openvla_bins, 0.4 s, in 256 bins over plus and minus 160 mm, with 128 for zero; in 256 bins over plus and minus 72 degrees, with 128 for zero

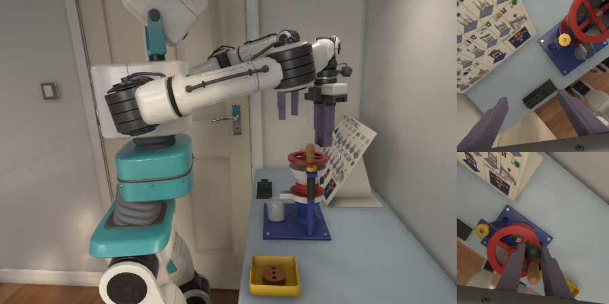R 278 -31 879, 5 96 27, 35 23 -91, 28. L 221 -139 1103, 6 96 27, -60 25 -76, 90. Base. Camera 495, -6 -96 -27

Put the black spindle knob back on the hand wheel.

102 130 147 126 88 117 0 128 128 128 128 128 128 180 128 128 128
